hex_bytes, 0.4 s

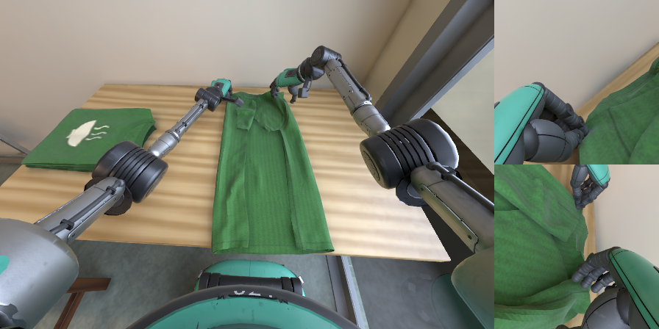R 144 393 600, 14 93 33, -88 -4 48, 57, tips 15 11 124, 21 83 125, 4 83 125, -12 84 122, -27 85 109. L -87 434 671, 7 85 52, -18 53 -83, 0, tips 15 -51 121, 22 -53 126, 4 -46 125, -12 -47 122, -28 -49 109. Base. Head 3 46. Camera 1248, -1 82 57, 100 1 0

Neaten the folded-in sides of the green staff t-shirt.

84F82A8D07E27616E4684800800800800800800800800800800800800800800800800800800800800800FFF800800800800800800800800800800800800800800800800800800800800
